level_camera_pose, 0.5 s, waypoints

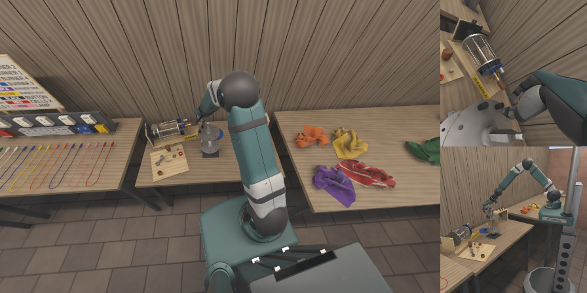R -113 658 654, 10 99 11, -55 -3 83, 11, tips 15 29 124, 15 65 126, 6 43 74. Camera 926, 0 82 58, 100 0 0
R472664414510599511445497583011t500500500i500500500m500500500

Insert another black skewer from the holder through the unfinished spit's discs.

R489659426514598511453497588011t500499500i500501500
